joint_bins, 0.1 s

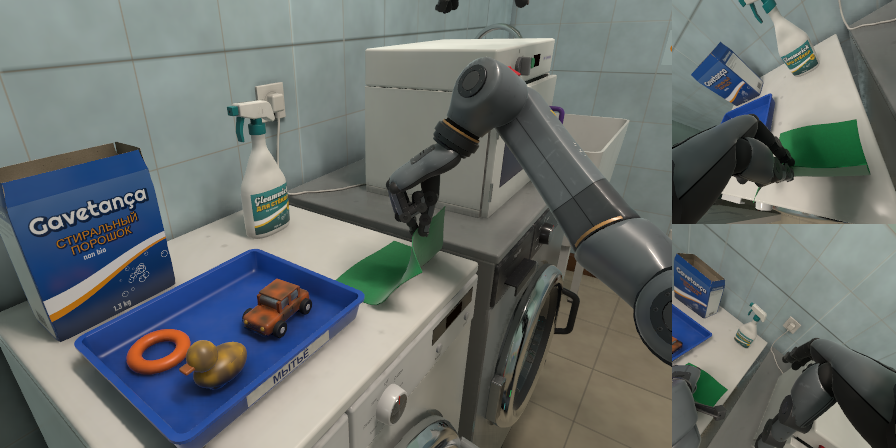R joints 99 46 -57 98 -107 98 -110, 501 35 417, 0 0 -100, 100 0 0, 96, tips 17 -13 122, 29 106 123, 6 107 125, -18 107 121. L joints 11 18 -27 117 -8 -106 58, 505 192 101, -12 -1 -99, -84 -53 10, 0, tips 15 -38 125, 24 -52 125, 6 -45 64, -14 -43 56. Torso joints 723. Camera 212 734 396, 59 -69 -43, -77 -63 -4

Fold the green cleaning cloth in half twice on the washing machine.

128 128 128 128 128 128 128 255 128 128 128 128 128 128 128 128 128 128 128 128 128 128 128 128 128 128 128 0 128 128 128 128 128 128 128 128 128 128 128 128 128
